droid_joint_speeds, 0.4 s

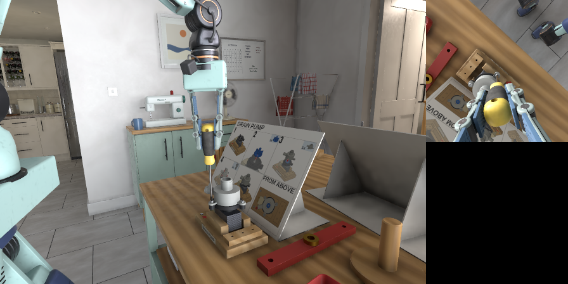R joints 10 20 21 106 -8 56 -55, 479 56 264, 0 0 -100, -93 36 1, 30. Torso joints 369. Base. Camera 362 -501 374, 22 95 -20, 97 -23 -4

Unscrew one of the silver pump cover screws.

[0.32, 0.07, 0.41, -0.02, -0.20, 0.02, -2.09, 0.85, 0.000, 0.000, 0.000, 0.000]
